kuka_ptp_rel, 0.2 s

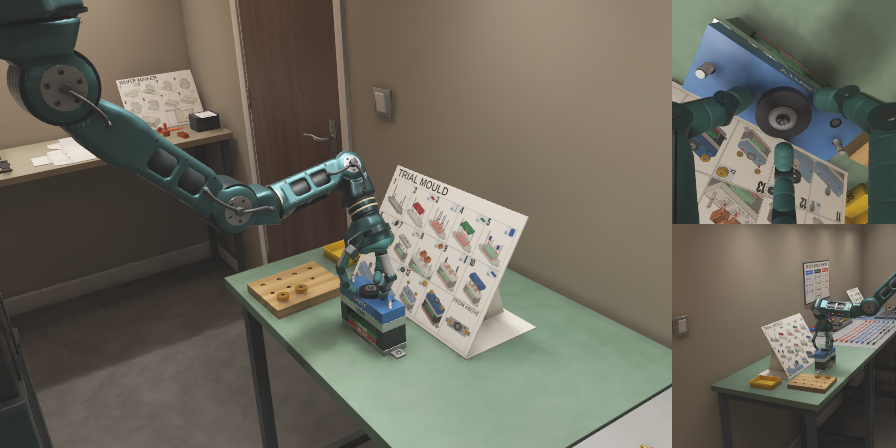R joints -8 37 59 -39 -96 -94, 578 6 117, -2 2 -100, -13 99 2, 57, tips 0 -38 153, 31 18 153, -32 18 152. Torso joints 831. Base. Camera 17 -977 746, 41 82 -39, 88 -47 -7

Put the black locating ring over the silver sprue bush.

PTP_REL {A1 -1.92, A2 -1.93, A3 7.64, A4 -0.72, A5 -4.29, A6 -3.66}
GRIP(52.4)
SET_thumb({thumb_x 0.0, thumb_y 5.4, thumb_z -0.3})
SET_index({index_x -4.5, index_y -2.0, index_z 0.1})
SET_middle({middle_x 3.5, middle_y -1.8, middle_z 0.0})
